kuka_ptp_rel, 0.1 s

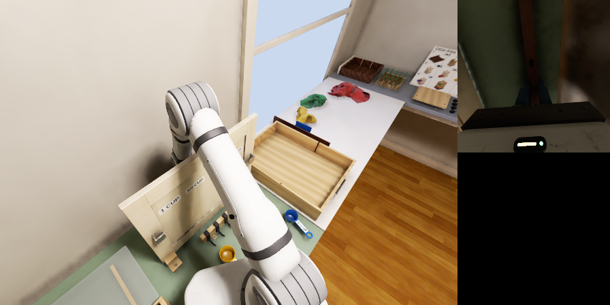R joints -20 53 104 0 23 76, 549 178 40, 0 0 -100, 83 56 -1, 17. Torso joints 606. Base. Camera 2 131 838, 67 -17 -72, -24 -97 0

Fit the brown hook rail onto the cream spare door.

PTP_REL {A1 0.00, A2 -1.74, A3 0.47, A4 0.00, A5 1.27, A6 0.00}
GRIP(0.0)
